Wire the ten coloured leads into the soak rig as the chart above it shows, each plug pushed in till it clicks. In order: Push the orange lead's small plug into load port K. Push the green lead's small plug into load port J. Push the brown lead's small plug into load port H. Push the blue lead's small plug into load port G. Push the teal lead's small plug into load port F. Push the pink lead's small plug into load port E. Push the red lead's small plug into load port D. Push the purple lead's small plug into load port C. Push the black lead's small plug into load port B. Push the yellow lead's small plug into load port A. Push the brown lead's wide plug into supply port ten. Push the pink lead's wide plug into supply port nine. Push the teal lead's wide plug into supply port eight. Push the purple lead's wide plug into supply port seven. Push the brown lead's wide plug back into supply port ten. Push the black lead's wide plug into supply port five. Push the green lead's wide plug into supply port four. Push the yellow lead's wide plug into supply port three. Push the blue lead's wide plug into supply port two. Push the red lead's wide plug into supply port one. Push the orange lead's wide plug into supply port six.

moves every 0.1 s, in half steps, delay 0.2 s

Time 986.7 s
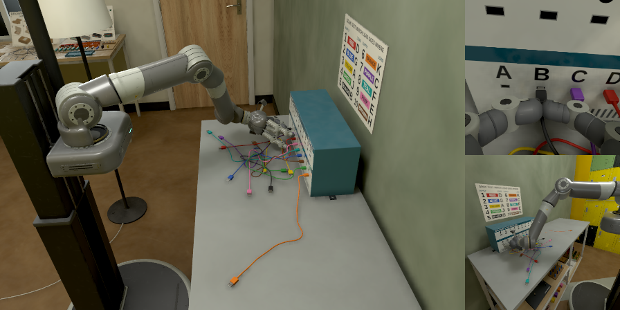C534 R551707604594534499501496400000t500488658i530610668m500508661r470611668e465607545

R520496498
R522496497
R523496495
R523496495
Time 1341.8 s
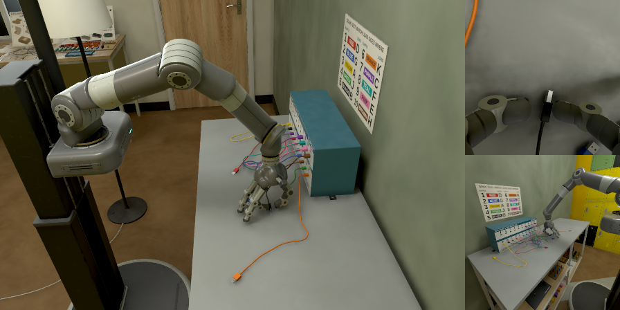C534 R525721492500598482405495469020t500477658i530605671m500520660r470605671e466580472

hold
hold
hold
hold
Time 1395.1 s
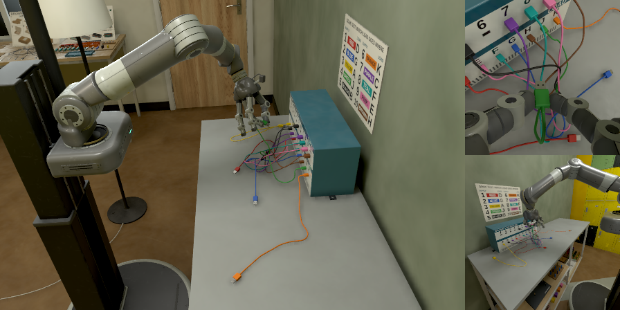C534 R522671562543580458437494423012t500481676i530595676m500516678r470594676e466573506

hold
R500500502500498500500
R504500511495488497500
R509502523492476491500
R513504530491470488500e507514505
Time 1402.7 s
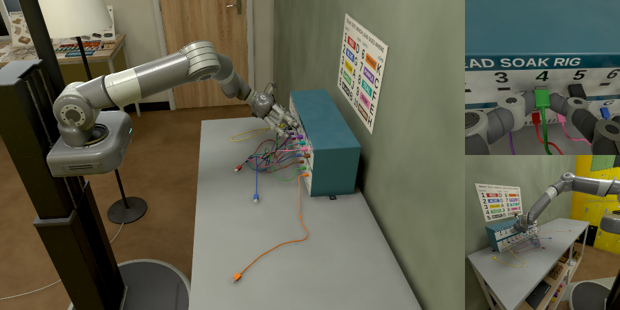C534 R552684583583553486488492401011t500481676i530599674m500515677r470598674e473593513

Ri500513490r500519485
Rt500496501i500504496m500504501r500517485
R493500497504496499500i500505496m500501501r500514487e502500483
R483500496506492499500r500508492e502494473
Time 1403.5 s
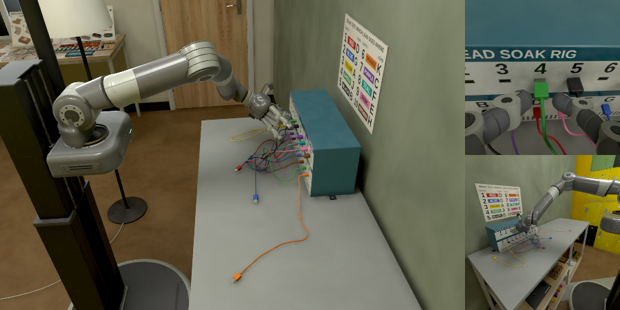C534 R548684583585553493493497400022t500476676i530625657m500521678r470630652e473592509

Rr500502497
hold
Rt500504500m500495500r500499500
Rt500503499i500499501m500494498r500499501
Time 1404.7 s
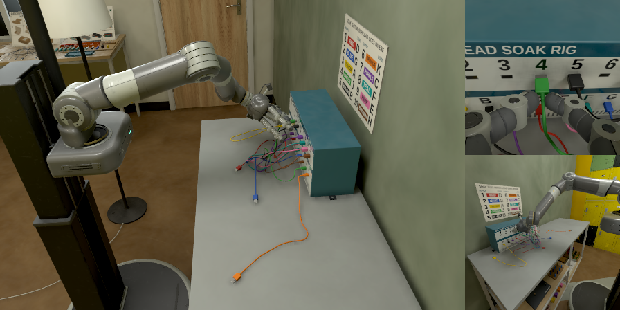C534 R548684583585553495495498400005t500483676i530624657m500512678r470622659e473591507

hold
Rm500494500
Rt500506498i500499501m500491496r500502498
Rt500508498i500495504m500489495r500500499
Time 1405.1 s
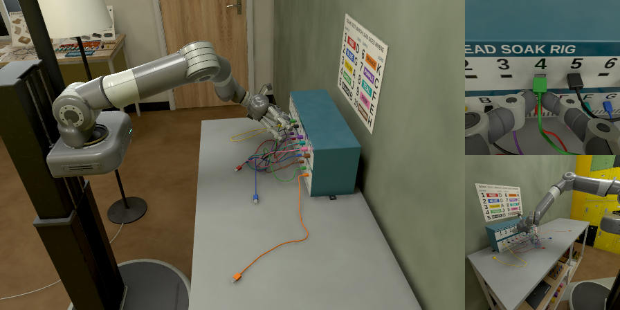C534 R547684583585553494495498400003t500481676i530624657m500508679r470622660e473591507

Rt500509497i500494505m500488494r500499501
Ri500494505m500488494r500498501
R504498501t500509497i500495504m500486494r500499501
R506498501i500494505m500485493r500498501
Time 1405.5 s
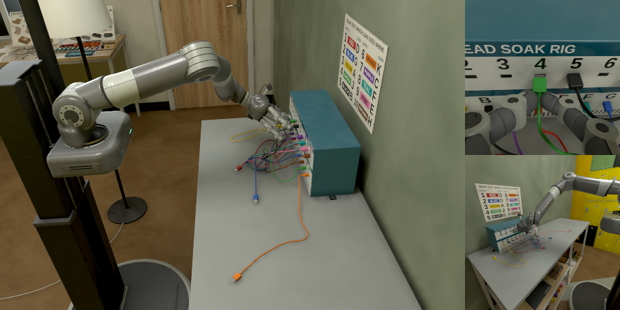C534 R547684583585553494494498400001t500483676i530620661m500507679r470619662e473591507

R510498500t500510496i500493505m500484492r500495504
R514498499t500511496i500493505m500483492r500496503
R518498498i500494504m500482491r500494504
R520498498t500512495m500480490r500496503
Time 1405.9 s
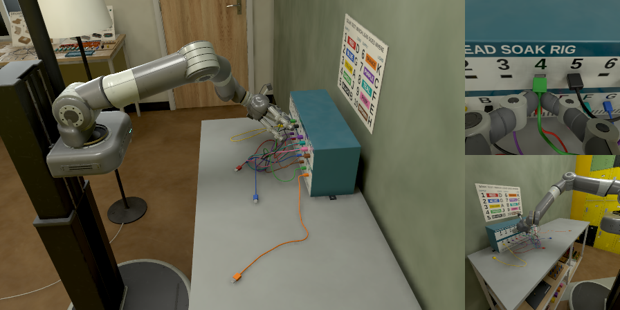C534 R547684583584553494495498400000t500483676i530613666m500507678r470616664e473591507

R522496497t500513495i500496502m500479490r500495503
R524496497i500497502m500478489r500495503
R522498497t500514494i500497502m500477488r500495503
Rt500515494i500497502m500476488r500494504
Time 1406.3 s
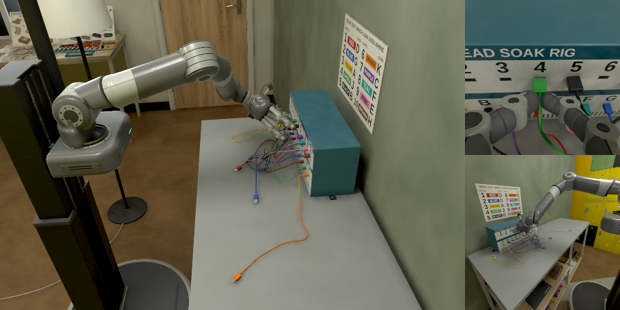C534 R549684583584553494494498400000t500484676i530607670m500507678r470612667e473591507

R518498498i500497502m500475487r500493504
Rt500516493i500497502m500474486
Rt500517493i500497501m500473486r500495503
Rt500517492m500472484r500494503
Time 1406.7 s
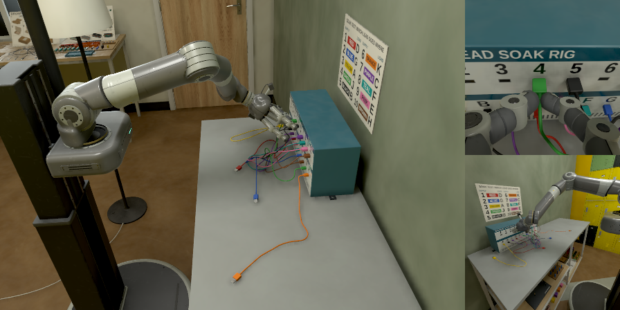C534 R549684582584554495495498400000t500484675i530604672m500507678r470606670e473591507

Rt500518492i500497501m500471484r500494503
Rt500519491i500497502m500470483r500494503
Ri500496502m500469482r500495502
Rt500520491m500468482r500495502
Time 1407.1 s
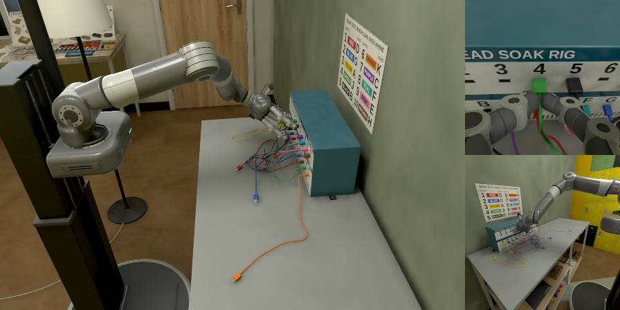C534 R549684582584554495495498400000t500484675i530600673m500507678r470601673e473591507

R514498499i500497501r500496502
R506498501i500498501
R502500500t500516493i500504498m500475486r500504499
R496500501500500500500t500507497i500517490m500492494r500517491
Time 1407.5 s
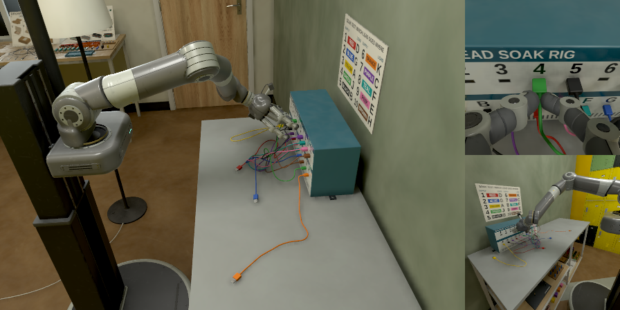C534 R549684582584553495495498400000t500484675i530596675m500507678r470597675e473591507

R494500501t500499500i500520488m500506499r500523485
R490500500t500497500i500517489m500509500r500520486
R477500499500500508500t500496501i500512491m500510501r500516487
R465498497501500516500i500509493m500507501r500513488
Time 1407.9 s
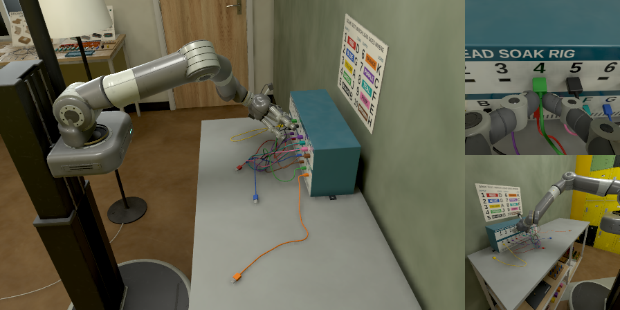C534 R548684582584553495495498400002t500484675i530612666m500510677r470614666e473591507

R456496497501500524500i500507495m500502500r500511490e495478478
R453492498501500533500i500504497r500509491e495478475
R458490497500502537500m500499500r500507493e493476475
R463488498500500537500r500500499
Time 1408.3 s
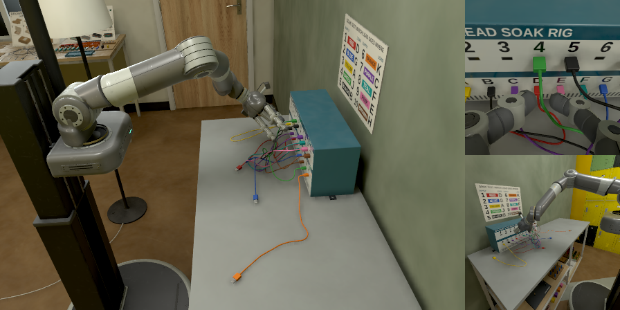C534 R540684582576565495496498400013t500481676i530624657m500518678r470627655e472587504

R468478505502500536500r500495505
R473468508502500536500r500494506
R474454522500498537500
R474444538500496537500e499498515
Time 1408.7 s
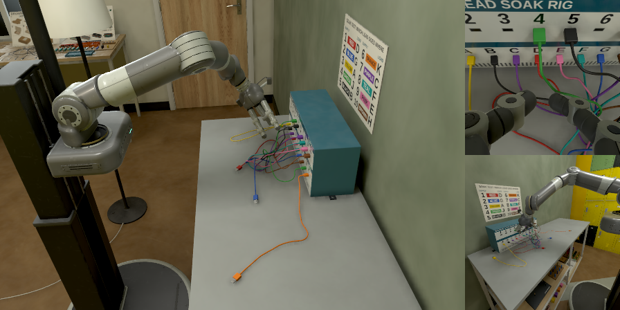C534 R531680582556583496496498400013t500481676i530624657m500517678r470628654e471582499

R471460564500496531500e504512538
R467488583501496524500e506524564
R465510593501494516500e504530577
R469522595502494510500e500532578
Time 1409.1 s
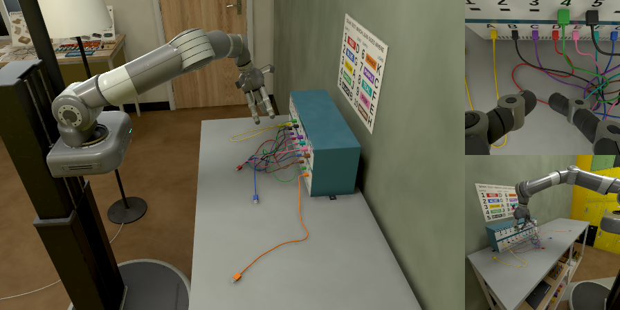C534 R524672593535594497499497400013t500481676i530624657m500517678r470625657e470581502

R472536588501496506500e500544578
R475546583501496504500
R480554578500494502500
R482558569502494502500
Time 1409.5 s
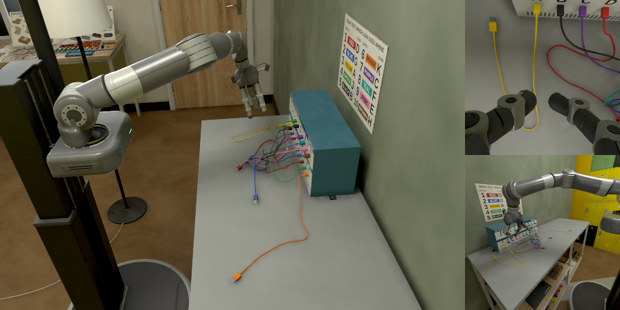C534 R517678613527596498503498400013t500481676i530624657m500517678r470625657e471589520

R486556556
R491550545502498500500
R493544536
R496538528502498498500
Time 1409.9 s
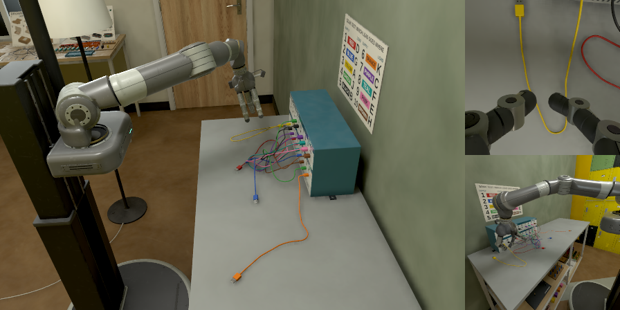C534 R514691628525597499506498400013t500481676i530624657m500517678r470625657e468600535

R498522517
R499506504502498500500
hold
hold
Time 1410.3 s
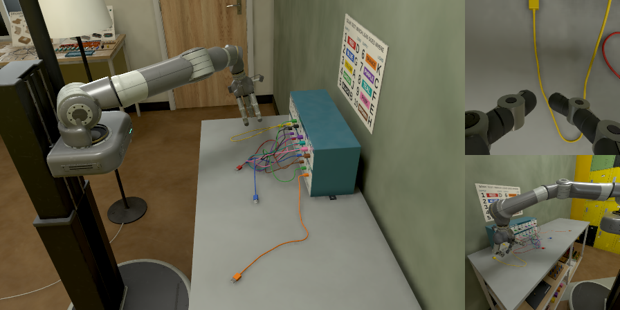C534 R513698633526597500507498400013t500481676i530624657m500517678r470625657e466606542

hold
hold
hold
R502498500
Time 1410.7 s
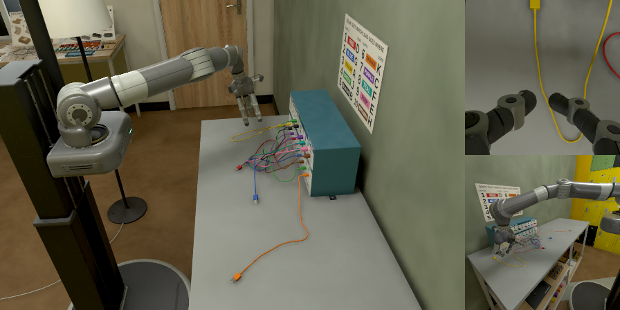C534 R513697633526597501508498400013t500481676i530624657m500517678r470625657e467606541

hold
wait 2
Rt500493503m500507503
Rt500476507m500529507
Rt500448506m500549505
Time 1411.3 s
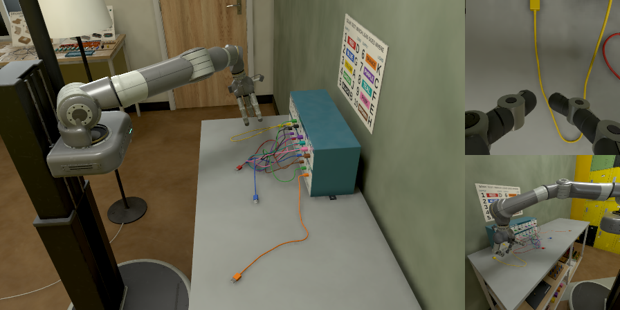C534 R513697633526597501508499400013t500481676i530624657m500517678r470625657e467606541

Rt500439499m500562497
Rt500448493m500547493
Rt500470493
Rt500485495
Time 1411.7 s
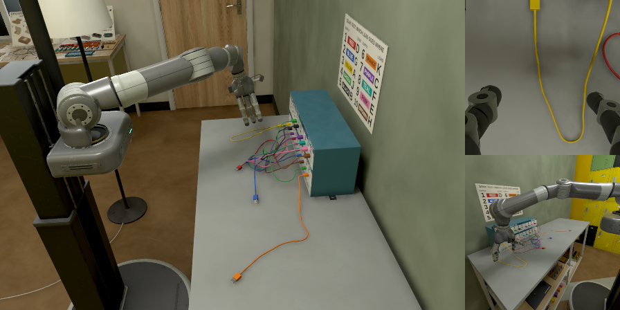C534 R513697633526597501508499400121t500429683i530624657m500574683r470625657e467606541

Rt500493497
Rt500499499m500498500
R500506500t500509499m500489500
R502512500t500511499m500488500
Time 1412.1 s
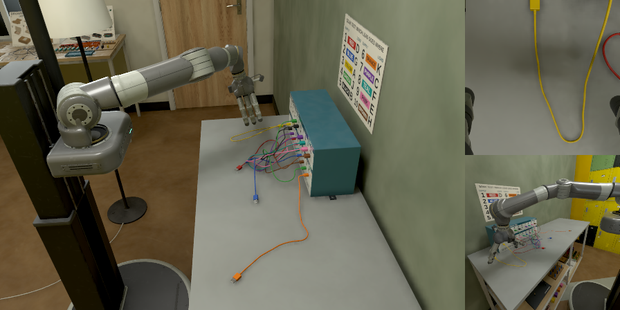C534 R513697633526597501508499400152t500409677i530624657m500590678r470625657e467606541

R504516501t500510499m500489499
R502516502t500508499m500490499
R502516502t500507500m500489500
R502514502t500507500m500488500
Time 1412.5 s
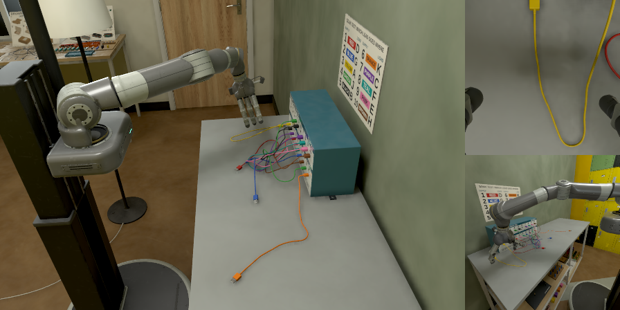C534 R514700633526597500508498400132t500420676i530624657m500576678r470625657e467607542

R502516500t500507500m500487500
R502516500t500507500m500488500e502516498
R504514501t500508499m500488500
R504514501t500508499m500488500
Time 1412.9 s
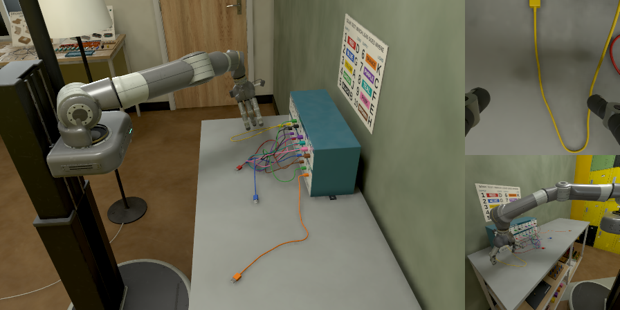C534 R514704633525597501508498400109t500429676i530624657m500561678r470625657e466610543

R502516502500498500500t500509499m500488495
R502516500t500509500m500488490
R502516500t500510500m500486483
R504516501t500510500m500488487
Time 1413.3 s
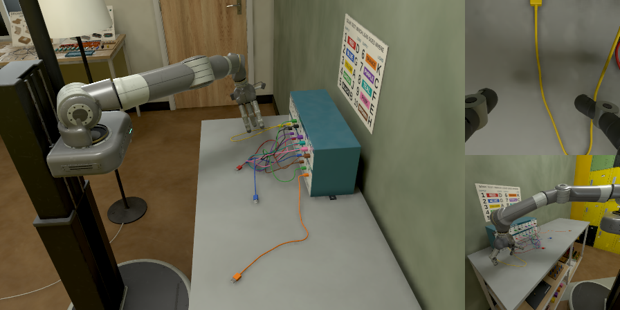C534 R515707634525597501509498400084t500438676i530624657m500545675r470625657e466613543

R504514501t500510500m500490493
R502514502t500512493m500491498
R502514500t500512488m500487499
R502516500t500512484m500488499
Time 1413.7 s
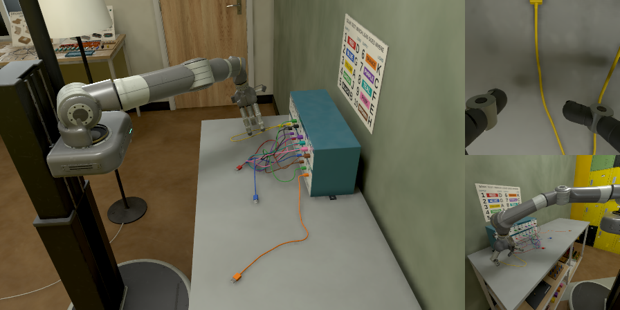C534 R516711634525597501509498400058t500449675i530624657m500530661r470625657e466615544

R502516502t500512488m500495500
R502516502t500509493m500496500
R504516501t500507497
R504514501500498500500t500505500
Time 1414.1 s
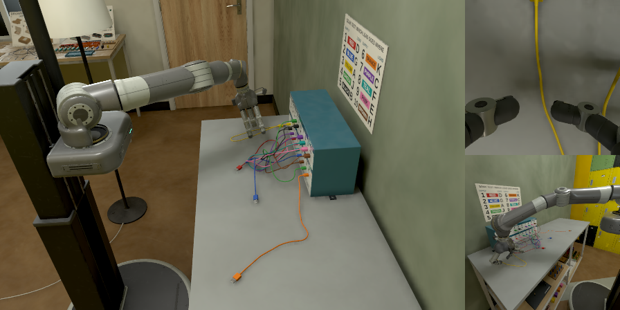C534 R516714634525597501509498400030t500465659i530624657m500519660r470625657e465618545

R502508500t500505501
Rt500507501
R500500498t500506500
Rt500506500
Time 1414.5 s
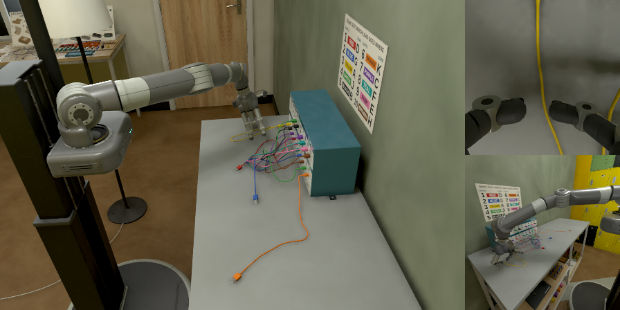C534 R517717634525597501510498400021t500472658i530624657m500517660r470625657e465620546

Rt500505500
Rt500500499m500499500
Rt500502498i500498502m500495498r500497502
R500500500t500500499i500500499m500499500r500499500
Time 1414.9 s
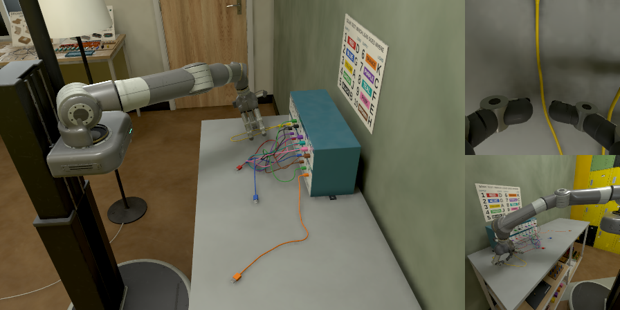C534 R517717634525597501510498400015t500478658i530624657m500517660r470625657e465620546

Rt500503499i500498502m500497498r500498501
Rt500502501i500501499m500503501r500502498
Rt500502501r500502499
R502500500
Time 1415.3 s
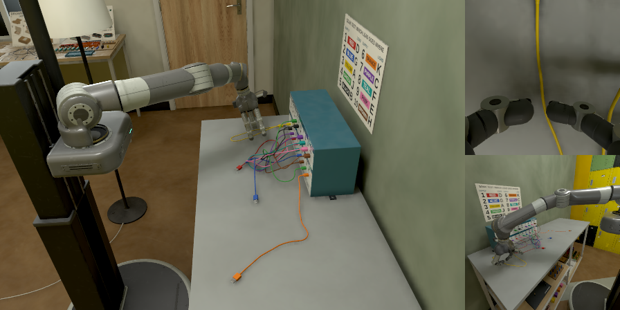C534 R517717634525597501510498400011t500479657i530624658m500514659r470622658e465620546

R512512499i500503497
R523526503
R519530502500498500500
R507520503
